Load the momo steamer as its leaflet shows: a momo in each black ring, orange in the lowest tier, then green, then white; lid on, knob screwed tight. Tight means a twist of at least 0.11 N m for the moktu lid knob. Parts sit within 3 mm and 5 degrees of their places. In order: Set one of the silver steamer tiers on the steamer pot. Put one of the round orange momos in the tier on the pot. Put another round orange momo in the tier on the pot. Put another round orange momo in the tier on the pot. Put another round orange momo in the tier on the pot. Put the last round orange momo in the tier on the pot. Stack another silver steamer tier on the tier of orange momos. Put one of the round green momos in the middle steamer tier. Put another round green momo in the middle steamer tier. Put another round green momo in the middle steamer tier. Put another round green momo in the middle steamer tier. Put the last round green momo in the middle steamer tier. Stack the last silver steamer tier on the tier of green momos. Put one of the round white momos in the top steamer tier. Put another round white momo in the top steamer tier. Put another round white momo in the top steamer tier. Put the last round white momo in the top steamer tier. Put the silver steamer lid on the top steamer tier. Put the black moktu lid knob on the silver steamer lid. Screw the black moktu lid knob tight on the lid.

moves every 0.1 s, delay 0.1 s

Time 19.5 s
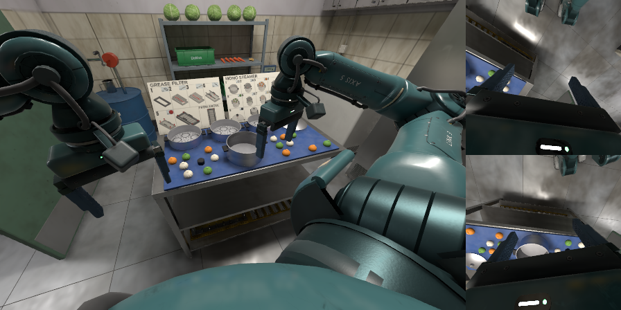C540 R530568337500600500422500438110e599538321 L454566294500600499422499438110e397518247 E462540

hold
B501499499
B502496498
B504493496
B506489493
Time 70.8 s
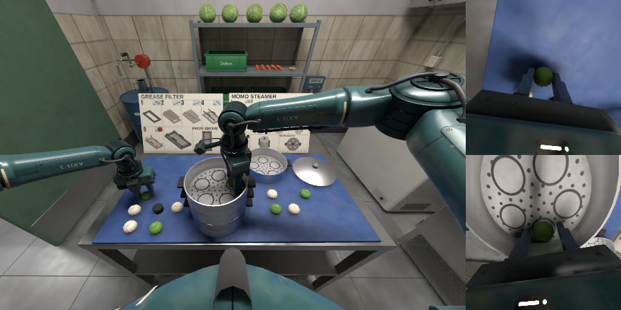C540 R501594329500600500468500595053e572526309 L418628339500600500596500527036e381546280 E500540

R508466501500501500500 L507465499
R518464504500503500500 L514458500500501500500
R532475507500504500500 L522457500500503500500
R544491508500506500504e535495487 L529459499499503500500e509483509
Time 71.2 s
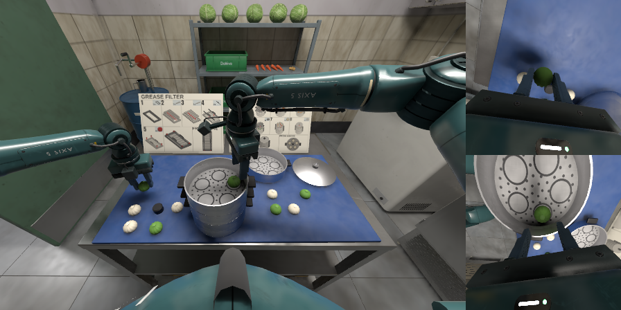C540 R507580330500600500470500595053e577520306 L423612339500600500597500526036e380542279 E500540

R548506509499507500500e537502486 L534463499499503500500
R548514509499506500500 L537465499500504500500
R547519509500506499500 L540468499500505500500
R546522509500506499500 L541470499500504500500
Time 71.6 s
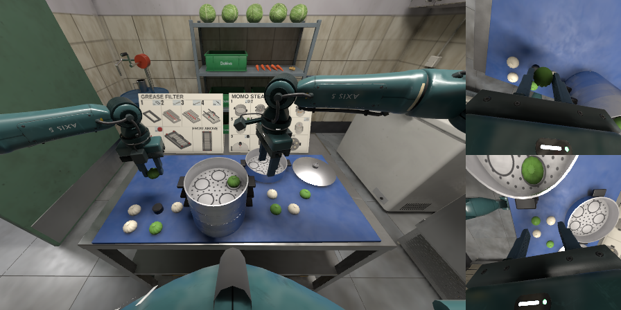C540 R528583334499600500480500598057e593521300 L438595338500600500598500520036e384535284 E500540

R544524508500506500500 L542472499500504499500
R543525508500506500500 L543475498499505499500
R542526507500506499500 L545477498499505500500
R542528507500506499500e520511485 L546479499500505500500e533483520
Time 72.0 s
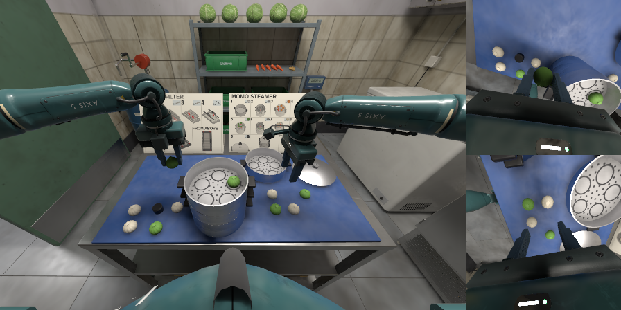C540 R547594338500600500489500599057e606528294 L457583338500600500599500513036e394529293 E500540

R540530507500505500500 L547483499500505500500e533486518
R538531507500504500500 L548488498500505500500e537492519
R531530506500504500500 L547501498500505499500e535498517
R523528504501503499500 L542514499500504499500
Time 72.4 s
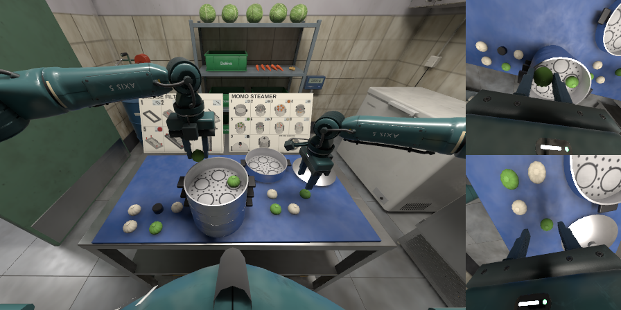C540 R564607341499600499496501600057e614533288 L478577337499600500600501505036e409523302 E500540

R514524502501502499500 L528526499500503500500
R506519501500501500500 L514532500
R502510501 L505529500
L501522500
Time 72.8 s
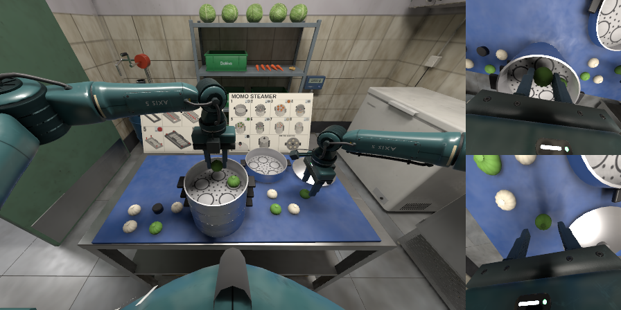C540 R570617342500600500499500600057e615538286 L488589337499600499600501502036e420527307 E500540

L500512500
L499504500
L499501500
hold
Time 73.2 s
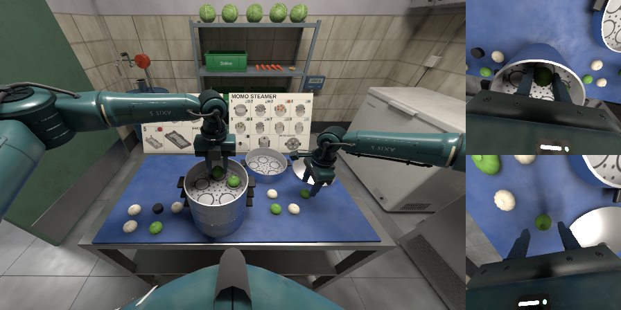C540 R570617342500600500499500600057e615538287 L488593337500600500600500502036e420530307 E500540

hold
R500508500 L500503501
R500516500 L499506502
R500520500 L500507502
R499518500500500500492 L500506501
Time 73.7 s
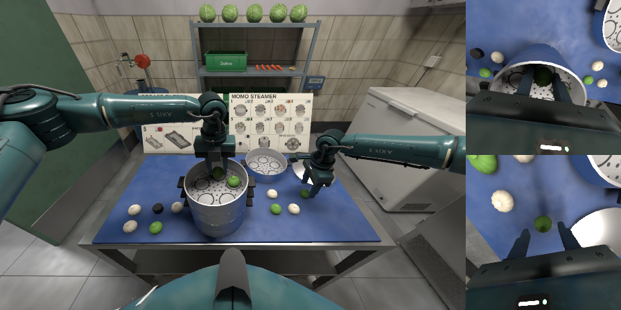C540 R570621342500600500499500600057e615540287 L488595337500600500600500502036e420531308 E500540

R499514499
R500510500
hold
hold
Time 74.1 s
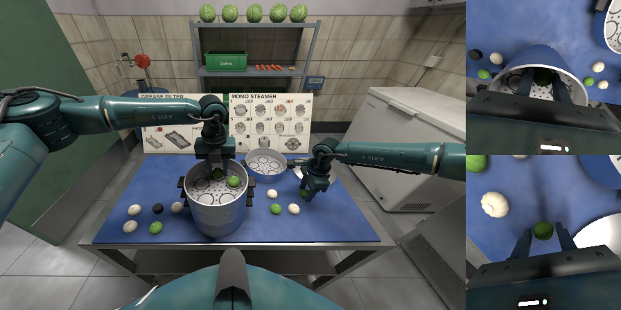C540 R570627342500600500499500600049e614543288 L488596337500600500600500502036e420532308 E500540

R500500500500500500486 L500501500500500500516
hold
hold
R500500500500500500496
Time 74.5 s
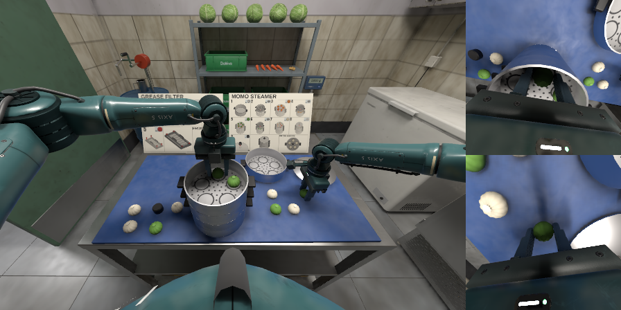C540 R570627342500600500499500600037e614543288 L488596337500600500600500502048e420532308 E500540

hold
hold
R500487500 L499487500
R499472500 L497474499
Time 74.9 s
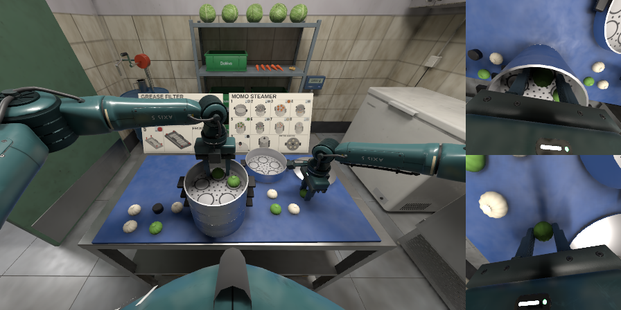C540 R570627342500600500499500600035e614543288 L488596337500600500600500502052e420532308 E500540

R496459500500501500500 L488466494500502500500
R492452500500501500500e501478497 L477465489500503500500
R484451499500501500500 L465474485500504500500
R475453497500502500500 L456485481500506500504
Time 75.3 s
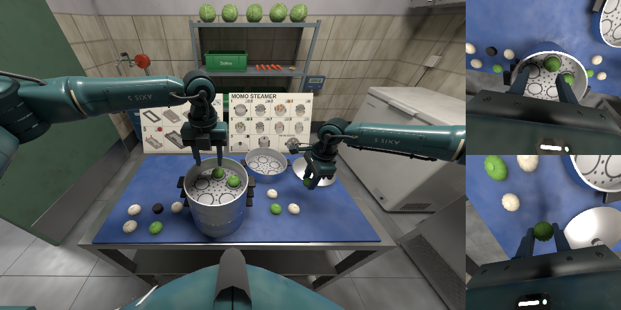C540 R566605342500600500500500600035e615533286 L478580333500600500600500497052e410525302 E500540

R466458495500503500500 L452494479500506500500
R460465495500504500500 L452501478499506500500e457502470
R456471495499504500500 L452507479499506501500
R453475494499504500500 L453510479500506501500
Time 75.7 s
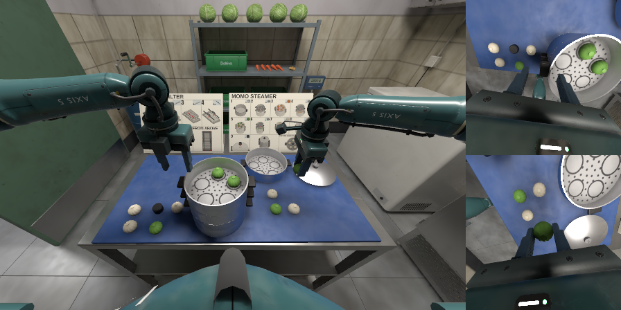C540 R551590339500600500505500600035e610528290 L460579325500600500599500489056e395525293 E500540

R451479493500505500500e470484518 L453514479500506500500
R449482493500505500500e466484518 L454516480499506500500
R447485493500505501500e463487518 L455520480499506501500
R447488493500505501500 L457524481500505501500
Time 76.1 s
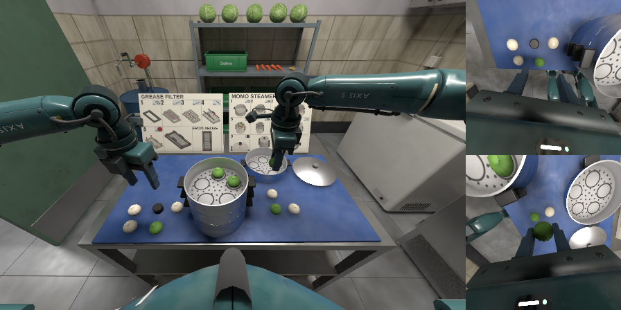C540 R529581336500600500512500599035e597521298 L439586316501600500598500480056e379531276 E500540

R447491493500505500500 L460530483500504501500
R447494493500505500500 L466534485500504501500
R446497493500505501500 L477537490500503500500
R447500493500505501500 L487536494500502500500
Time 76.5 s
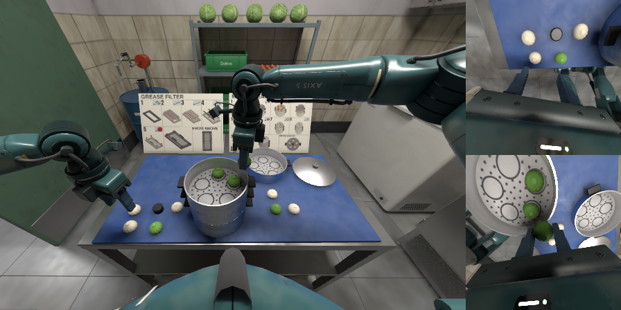C540 R506578333500600500520500598035e578517305 L423600308500600500596500473056e370539258 E500540

R447504493500504500500e452499505 L494529498
R448509493500504500500 L498521500
R457517494501504501500 L500512500
R469524495501503501500
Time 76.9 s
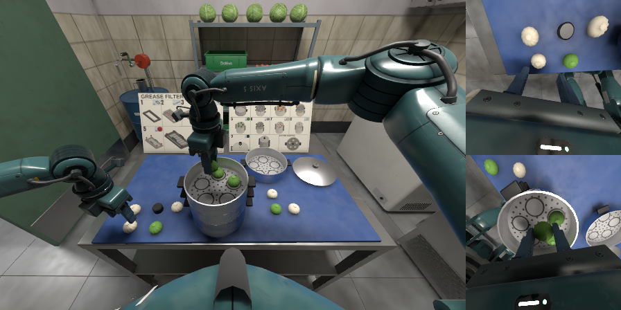C540 R482581329500600499527500596035e556517308 L421611307500600500596500472056e369542255 E500540

R483525498
R494522499
R499513500
R500505500500500500500
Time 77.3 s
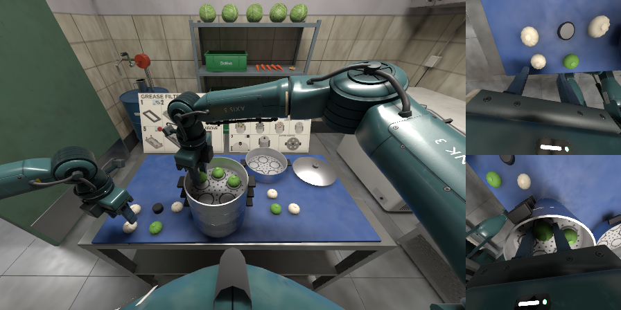C540 R476591328500600500529500596035e548523309 L421611307500600500596500472056e369542255 E500540

hold
hold
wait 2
R500503500
R501506499
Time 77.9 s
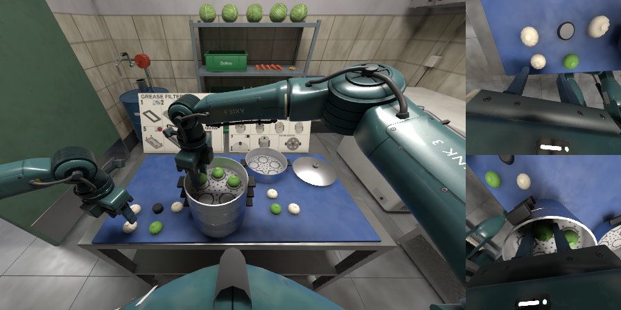C540 R476591329500600500529500596035e547524309 L421611307500600500596500472056e369542255 E500540

R501507499
R500506500500500500517
hold
R500501500
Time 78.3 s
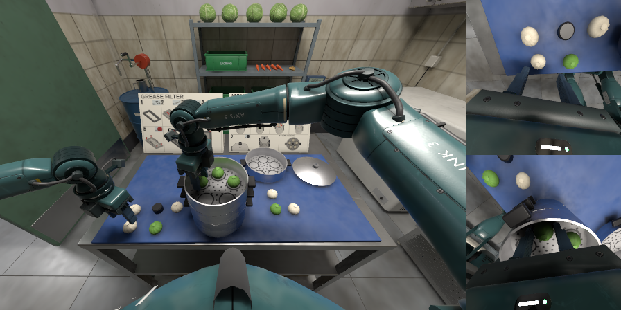C540 R476594328500600500529500596046e547525309 L421611307500600500596500472056e369542255 E500540

hold
hold
hold
R501487500 L511500500
R504474500500501500500 L524502501e506497522
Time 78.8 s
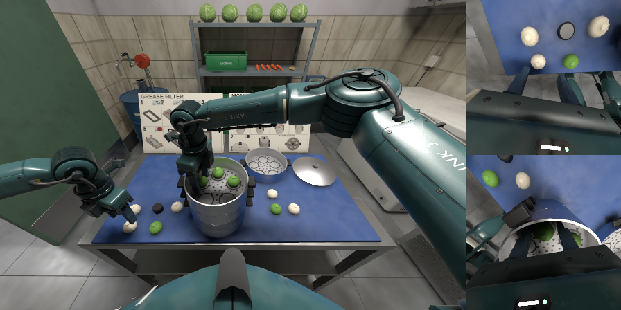C540 R476594328500600500529500596052e547525309 L422611307500600500596500472056e369542255 E500540

R516467500501504501500 L533507501e510498531
R528466500501506502504 L536513501e514502534
R539472499501508502500 L529516500e513505527
R547481498501510502500 L518515500e510503519
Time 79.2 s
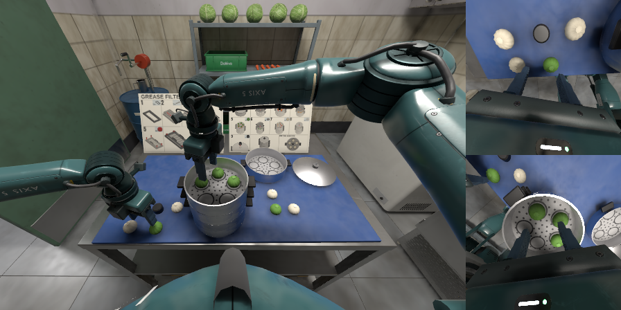C540 R485580328498600502535499594056e556517308 L436615308500600500596500472056e373542268 E500540

R551489497502511502500 L509509500e505501509
R552495497502511503500 L503503500e503502503
R552502498501511503500
R551509498501511502500
